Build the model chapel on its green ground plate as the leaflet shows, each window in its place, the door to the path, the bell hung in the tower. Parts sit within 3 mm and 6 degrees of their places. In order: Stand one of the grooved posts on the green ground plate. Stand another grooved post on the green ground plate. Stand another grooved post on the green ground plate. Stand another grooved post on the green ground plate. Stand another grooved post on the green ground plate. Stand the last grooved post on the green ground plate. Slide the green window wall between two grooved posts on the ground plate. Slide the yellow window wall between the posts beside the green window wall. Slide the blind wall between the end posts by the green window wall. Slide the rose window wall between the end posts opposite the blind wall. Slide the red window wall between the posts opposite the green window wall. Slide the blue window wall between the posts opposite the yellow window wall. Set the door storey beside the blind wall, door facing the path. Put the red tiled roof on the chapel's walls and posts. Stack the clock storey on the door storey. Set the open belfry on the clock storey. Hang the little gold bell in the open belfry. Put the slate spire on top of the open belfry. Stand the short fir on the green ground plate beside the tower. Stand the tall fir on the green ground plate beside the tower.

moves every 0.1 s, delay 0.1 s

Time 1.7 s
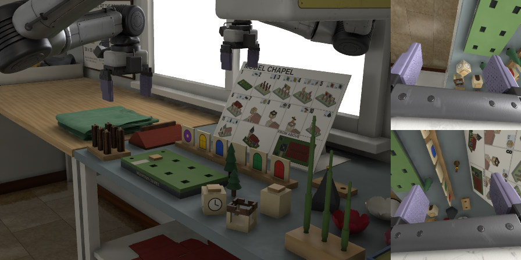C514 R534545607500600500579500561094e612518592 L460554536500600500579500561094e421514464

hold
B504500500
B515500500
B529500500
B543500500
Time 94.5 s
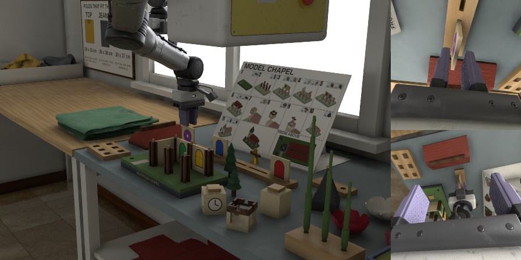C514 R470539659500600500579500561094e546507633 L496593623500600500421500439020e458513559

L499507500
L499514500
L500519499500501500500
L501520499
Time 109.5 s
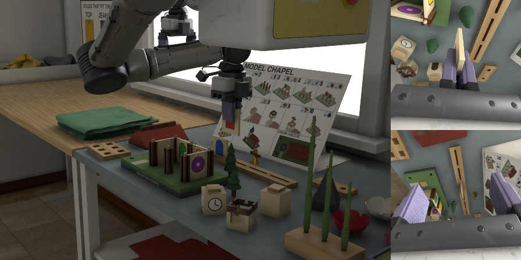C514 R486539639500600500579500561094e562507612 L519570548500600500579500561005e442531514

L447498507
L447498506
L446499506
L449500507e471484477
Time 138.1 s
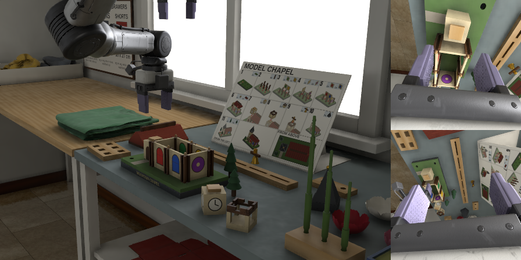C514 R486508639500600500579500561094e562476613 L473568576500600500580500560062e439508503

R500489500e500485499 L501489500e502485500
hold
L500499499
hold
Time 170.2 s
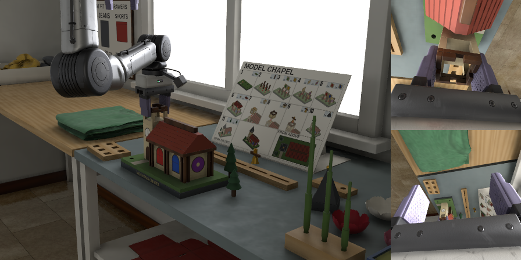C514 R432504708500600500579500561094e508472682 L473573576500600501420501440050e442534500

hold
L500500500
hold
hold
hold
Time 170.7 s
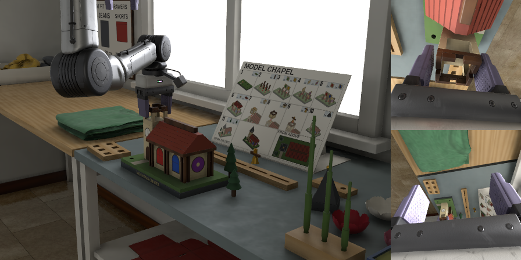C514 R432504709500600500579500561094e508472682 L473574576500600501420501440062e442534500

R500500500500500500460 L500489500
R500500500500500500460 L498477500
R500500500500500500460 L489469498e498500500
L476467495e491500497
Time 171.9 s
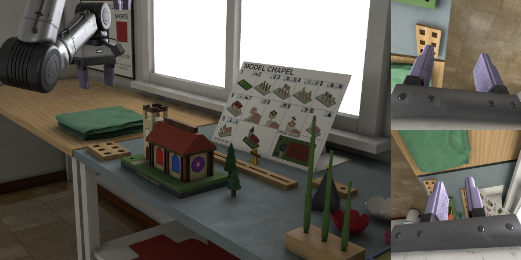C514 R432504709500600500579500561026e508472682 L429551566501600501420501440062e414527488

L446488489e457476485
L447488488e451470484
L447489488e449464483
L451490489e454462485
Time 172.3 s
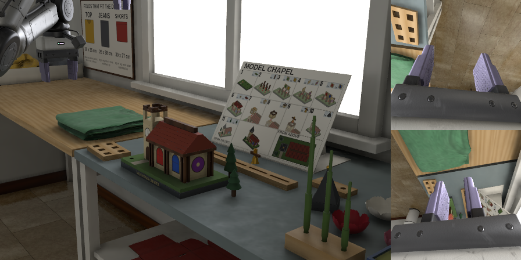C514 R432504709500600500579500561026e508472682 L409547562500600500420500440062e400519483

L461492492
L474494495
L488497497
R500500500 L496499499
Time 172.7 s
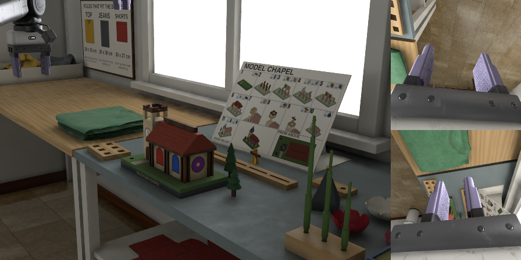C514 R432504709500600500579500561026e508472682 L394544558500600500420500440062e385505477

hold
hold
L500500500
R500495500e500495500 L500495500e500495500
R500487500e500487500 L500487500e500487500
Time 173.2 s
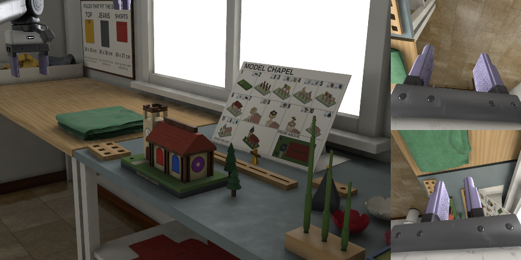C514 R432503708500600500579500561026e508471682 L394543558500600500420500440062e385505478

R500479500e500480500 L500480500e500480500
R500475500e500477500 L500475500e499478500
R500474500e500477501 L500474500e499478500
R500477500e500478500 L499477500e499479500
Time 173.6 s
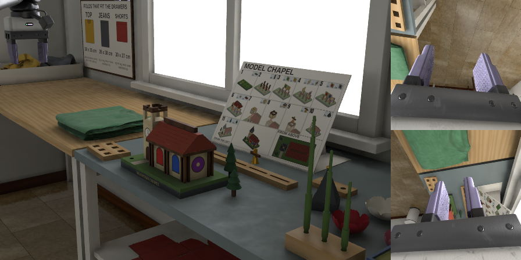C514 R432493709500600500579500561026e508462682 L394533558500600500420500440062e385496478

R500480500e500479500 L500480500e500479500
R500484500e500481499 L500484500e502480499
R500492500e500488499 L500492500e502487499
hold
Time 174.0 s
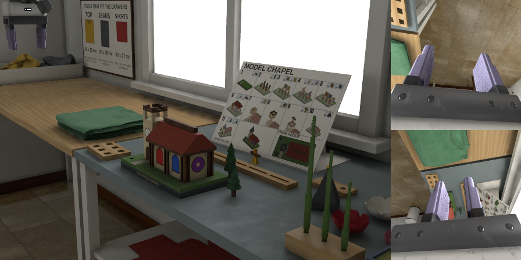C514 R432486709500600500579500561026e508454682 L393526559500600500420500440062e385488477

hold
hold
hold
hold
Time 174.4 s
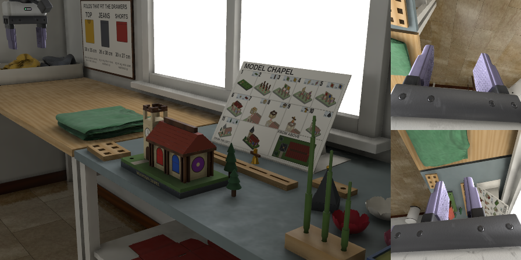C514 R432487709500600500579500561026e508455682 L394526558500600500420500440062e385488477

B496500500
B489500500
L501500499 B479500500
B470500500
B462500500
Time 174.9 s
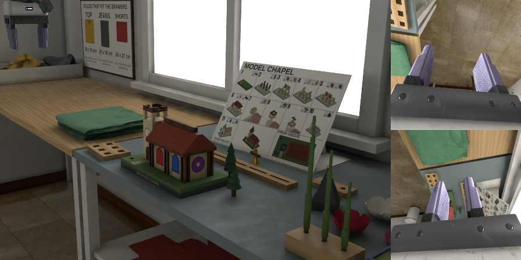C514 R436486704500600500579500561026e513455676 L397526554500600500420500440062e390488471

B454500500
B447500501
B441500501
B437500500
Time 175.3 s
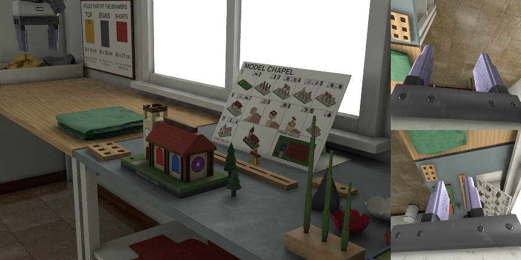C514 R448487688500600500579500562026e526455658 L410526537500600500420500440062e403488454

B433500500
B431501500
B429501501
B429500501
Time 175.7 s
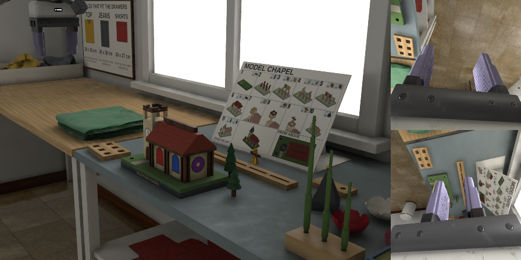C514 R463487668500600500579500562026e539455641 L425526517500600500420500440062e417488436

B431500500
B435500500
B438500500
B442501501
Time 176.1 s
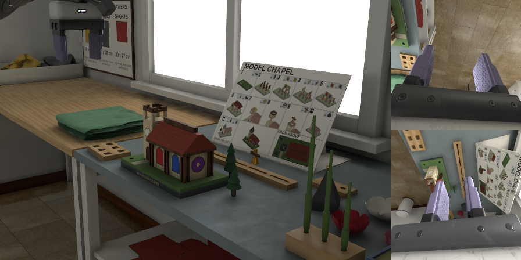C514 R483487641500600500579500562026e562455612 L446526491500600500420500440062e439488408

B449501501
B456500500
B464500500
B472500500
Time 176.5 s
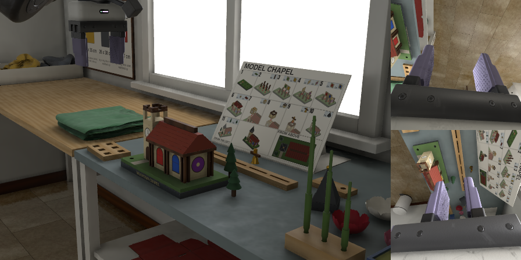C514 R495487626500600500579500562026e571455600 L457526475500600500420500440062e449488395

B481500500
B491500500
hold
hold
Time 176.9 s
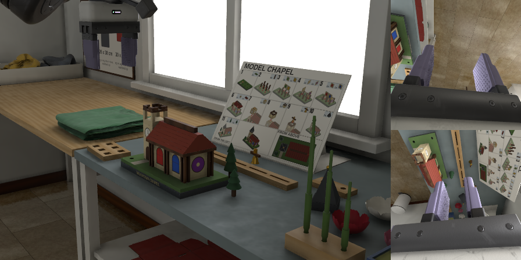C514 R501487619500600500579500562026e577455593 L463526468500600500420500440062e455488388

hold
hold
hold
R501501500
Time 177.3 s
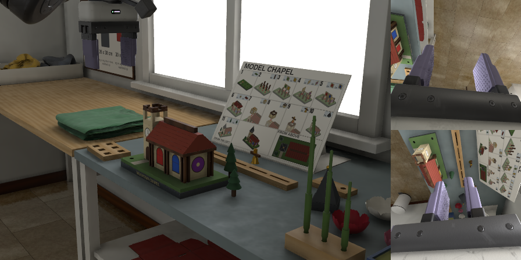C514 R500487619500600500579500562026e576455593 L463526469500600500420500440062e454488388

R505510497
R511520495500501500500
R517533490500502500500
R520543487500502500500
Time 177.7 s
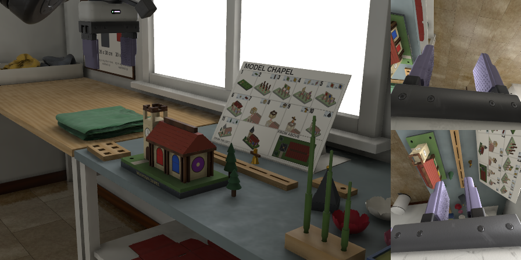C514 R504494617500600500579500561026e582460592 L463526469500600500420500440062e454488388

R521549484500503500500
R521549484500503500500
R522550484500503500500
R523550484500503500500
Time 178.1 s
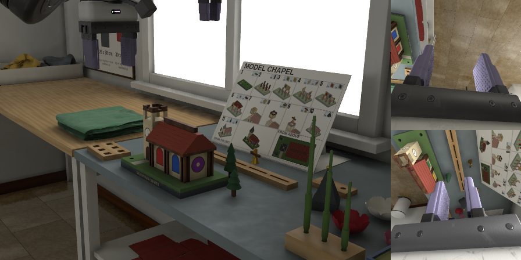C514 R514516610500600500582500557026e593471588 L463526469500600500420500440062e454488388

R522550484499504500500e523519490
R522550484500504500500
R521549485500504500500
R522549484500504500500
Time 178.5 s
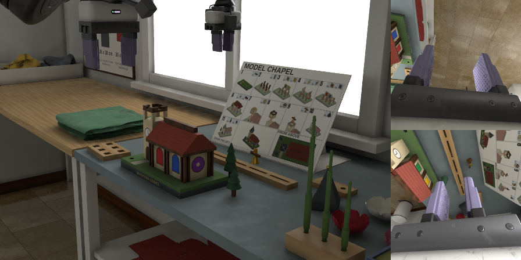C514 R523537603500600500585500552026e602480583 L463526469500600500420500440062e454488388

R522549484500504500500
R522549484500504500500
R522549484500504500500
R522550484500503500500
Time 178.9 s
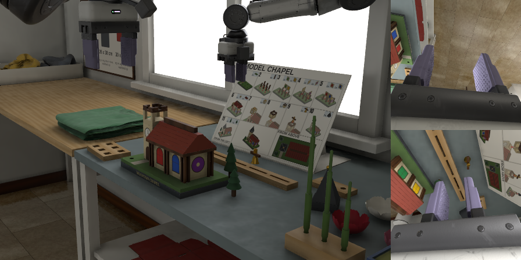C514 R532556598500600500588500548026e607486578 L463526469500600500420500440062e454488388

R522550484500503501500
R521549484500503501500e506514484
R520550485500503500500e502514484
R518549487500503500500e497516483
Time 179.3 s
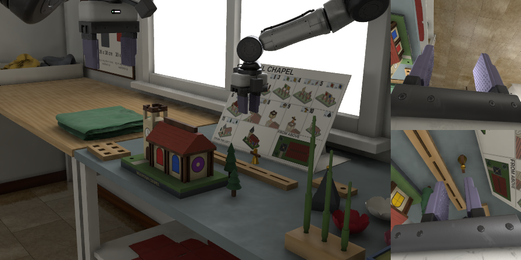C514 R542581590500600500590500543026e610495569 L463526469500600500420500440062e455488388

R513546490e492516483
R508539495501501500500e486513485
R503529498501501500500e485510489
R501518499
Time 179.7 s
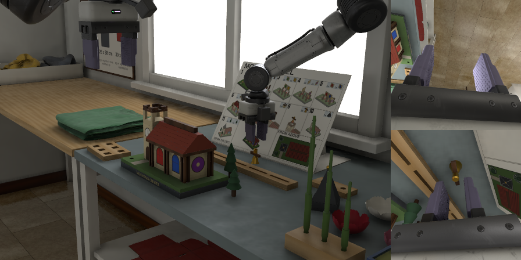C514 R546598587500600500591500541026e605501563 L463526469500600500420500440062e454488388

R500508500
hold
hold
hold
hold
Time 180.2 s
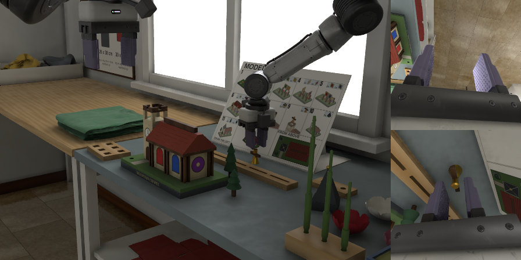C514 R546600587500600500591500541026e604501562 L463526469500600500420500440062e454488388

hold
R500500501
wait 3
R500505499
R499510498
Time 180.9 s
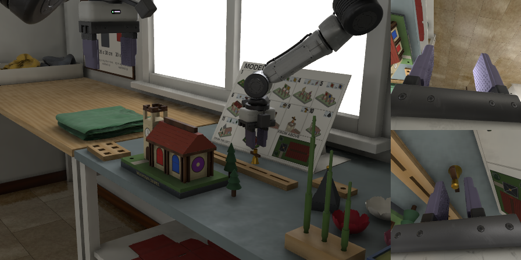C514 R546600587500600500591500541026e603502562 L463526469500600500420500440062e454488388

R499512498
R499510499
R501505501
hold
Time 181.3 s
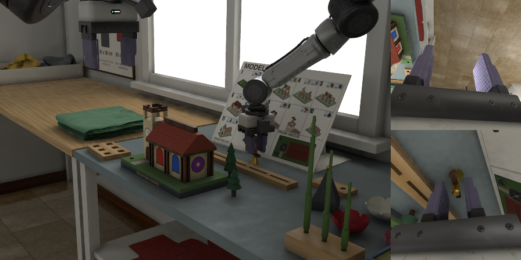C514 R546605587500600500591500541026e600503560 L463526469500600500420500440062e454488388

hold
R500500500500500500474
hold
hold
hold
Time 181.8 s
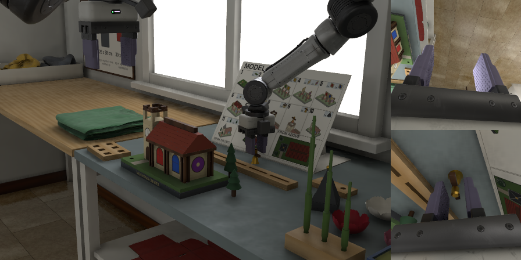C514 R546605587500600500591500541022e600503560 L463526469500600500420500440062e454488388

hold
hold
hold
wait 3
R500492500
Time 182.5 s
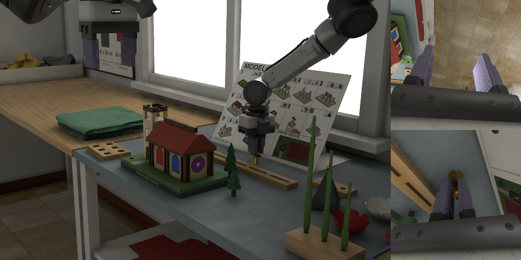C514 R546605587500600500591500541011e600503560 L463526469500600500420500440062e454488388

R500482498
R500474490
R499470479500499500500
R499472466500498500500
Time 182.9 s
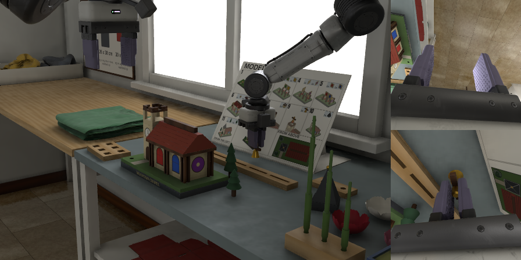C514 R546596584500600501591500541011e609500563 L463526469500600500420500440062e454488388

R499476457499497500500
R498479452499497500500e517499497
R498479451500497500500
R498478452500497500500
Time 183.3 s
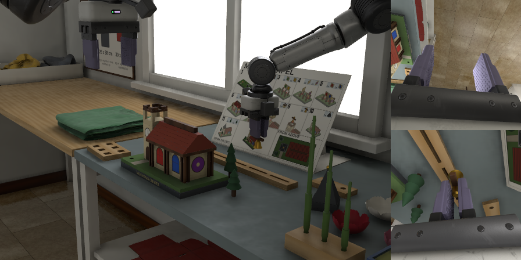C514 R545585566500600501589500545011e617500561 L463526469500600500420500440062e454488388

R499478452499497499500
R498478452499497499500
R497479453500497500500
R498478452500496500500
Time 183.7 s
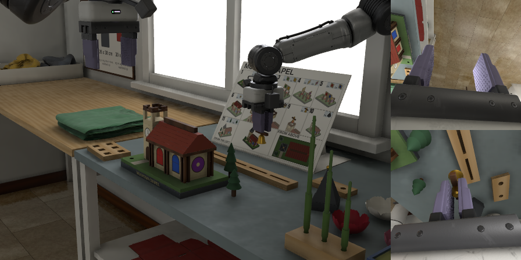C514 R544576546500600500587500549011e620502557 L463526469500600500420500440062e454488388

R498478452500496500500
R498478453500496500500e495508489
R498478453499497499500
R498478454499497499500
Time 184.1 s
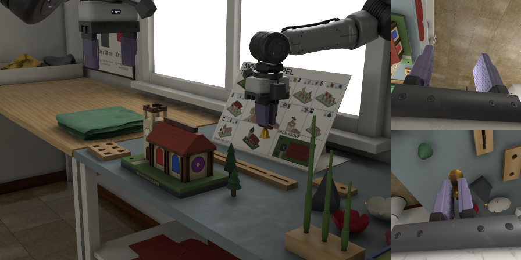C514 R544566525500600501584500554011e619506552 L463526469500600500420500440062e454488388

R497478452500497500500
R498478452500497500500
R498478454500497500500
R498479455500497500500e484512478
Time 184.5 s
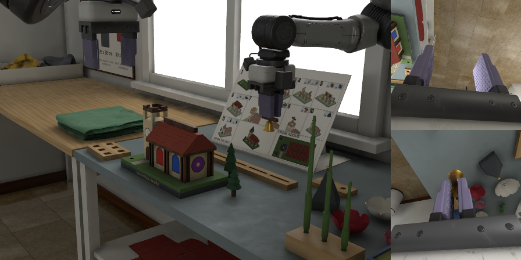C514 R543556505500600500582500557011e614511542 L463526469500600500420500440062e454488388

R498481458e483511478
R499485467
R499490478500499500500
R500495489
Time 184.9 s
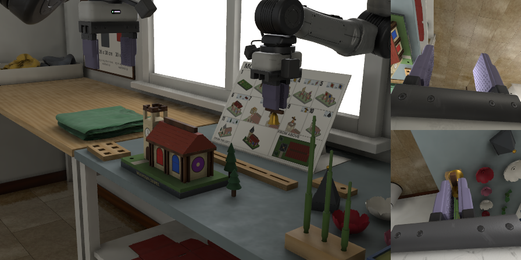C514 R542549489500600500581500559011e609515534 L463526469500600500420500440062e454488388

hold
hold
R500500500
B501500500
B505500500
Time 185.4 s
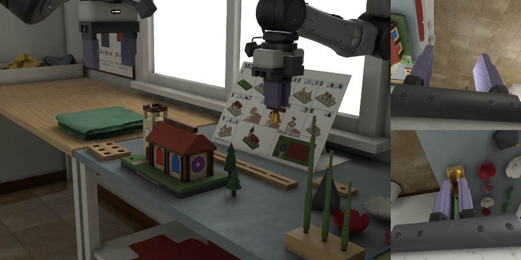C514 R542548487500600500580500560011e608515533 L463526469500600500420500440062e454488388

B513500500
B522500500
B531500500
B539500500
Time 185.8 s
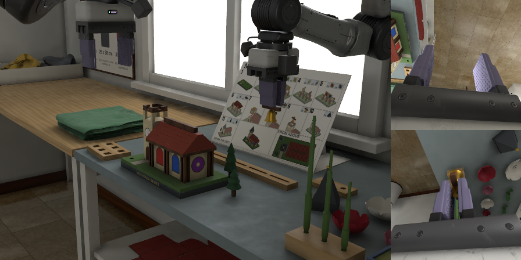C514 R538548492500600500580500560011e603515540 L459526474500600500420500440062e449488395

B547499500
B554499500
B559500500
B563500500
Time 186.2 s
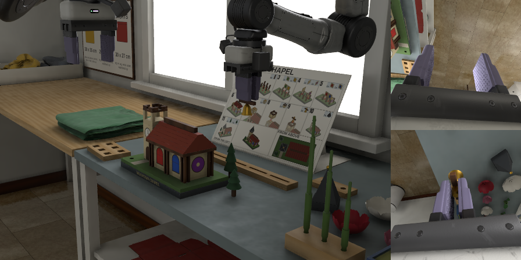C514 R526548509500600501580500560011e589515557 L446526491500600500420500440062e435488412

B567499499
B569499499
B570500500
B570500500
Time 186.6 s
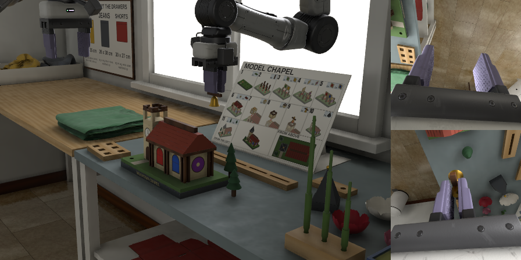C514 R508548532500600501580500559011e572515581 L428526514500600500420500440062e417488436

B569500500
B566500500
B562499500
B557499500
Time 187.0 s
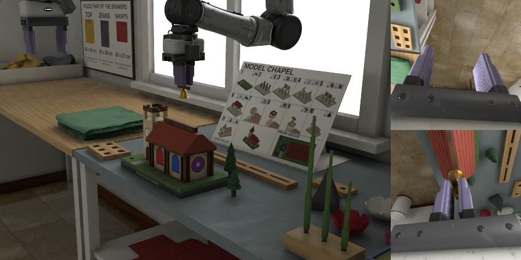C514 R489548555500600500580500559011e554515603 L410526537500600500420500440062e400488459

B552500500
B545500500
B536500500
R502500499 B528500500
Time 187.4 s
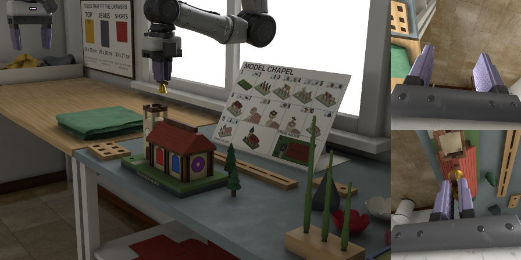C514 R476548572500600500580500559011e542515619 L397526554500600500420500440062e388488474

B519500500
B510500500
hold
hold
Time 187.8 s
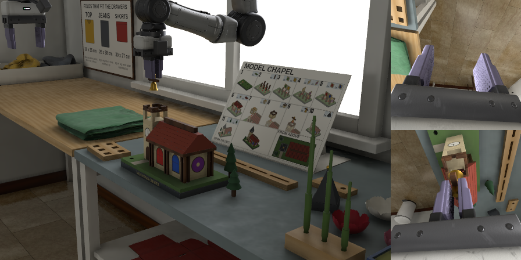C514 R472548578500600500580500559011e538515623 L392526560500600500420500440062e384488478

hold
hold
hold
R501507498
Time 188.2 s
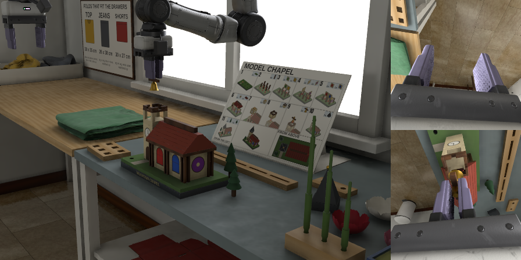C514 R472548577500600500580500559011e539515623 L393526559500600500420500440062e384488478

R502513497
R502514497
R501511499
R500506500
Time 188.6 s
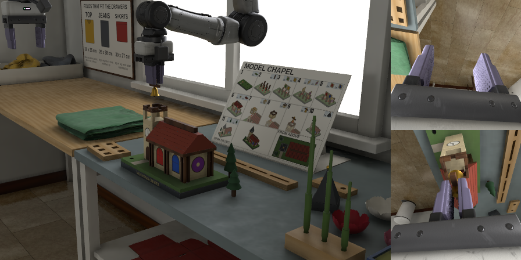C514 R473553576500600500580500559011e540516622 L393526559500600500420500440062e384488478

hold
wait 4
R500500499
hold
hold
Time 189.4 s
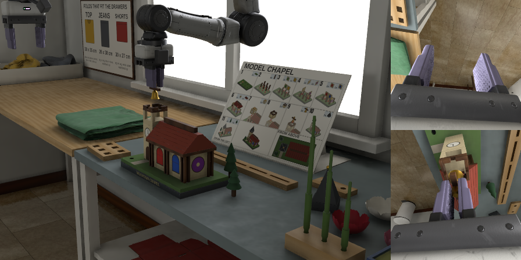C514 R473554576500600500580500559011e540516622 L393526559500600500420500440062e384488478

hold
R500503499
R500507498500499500500
R500508499
R500508500
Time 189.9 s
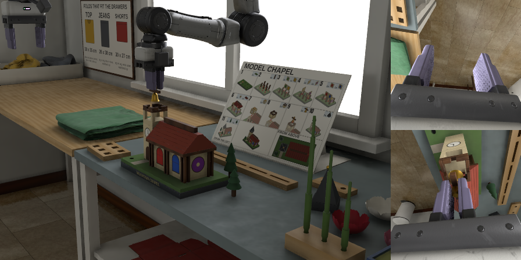C514 R473556576500600500580500560011e540516622 L393526559500600500420500440062e384488478

R501508500
R501507500
R500506500
R500506500
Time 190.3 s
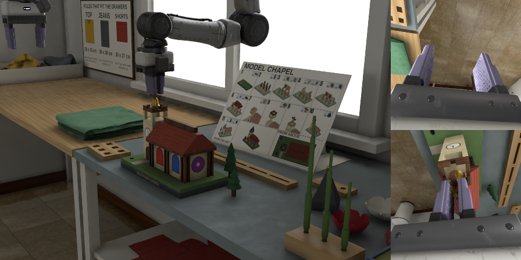C514 R473559576500600501580500560011e541516622 L393526559500600500420500440062e384488478

R500504500
hold
R500500500
hold
R500501500
R500508500
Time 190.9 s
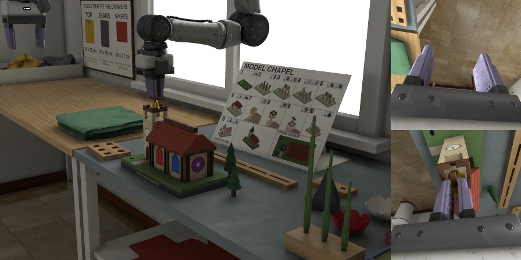C514 R473561576500600500580500560011e541516621 L393526559500600500420500440062e384488478

R500514500
R500515499e498500501
R500511500
R500506501
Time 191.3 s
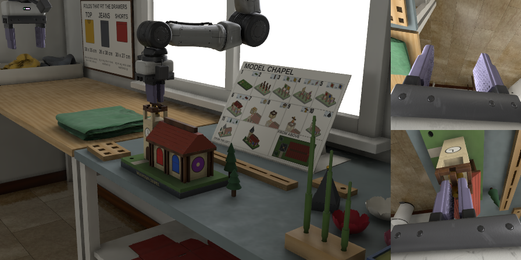C514 R473566576500600501580500560011e540516622 L393526559500600500420500440062e384488478

R500502500
hold
hold
R500500500500500500513
hold
